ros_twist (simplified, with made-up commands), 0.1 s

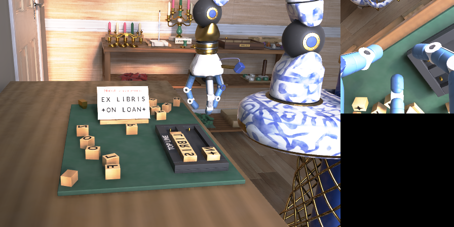R 322 -5 81, -7 -2 -100, 91 42 -8, 42, tips 0 -29 147, 26 14 147, -25 14 147. Base. Camera 624 927 377, -20 -93 -32, -98 20 5

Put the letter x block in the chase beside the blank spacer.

twist: {linear: {x: 0.002, y: -0.121, z: 0.009}, angular: {x: -0.05, y: 0.19, z: -1.47}}
gripper: {position: 0.042}
thumb: {thumb_x: 0.000, thumb_y: 0.000, thumb_z: 0.000}
index: {index_x: 0.000, index_y: 0.000, index_z: 0.000}
middle: {middle_x: 0.000, middle_y: 0.000, middle_z: 0.000}
cmd_vel: {linear: {x: 0.000, y: 0.000}, angular: {z: 0.00}}
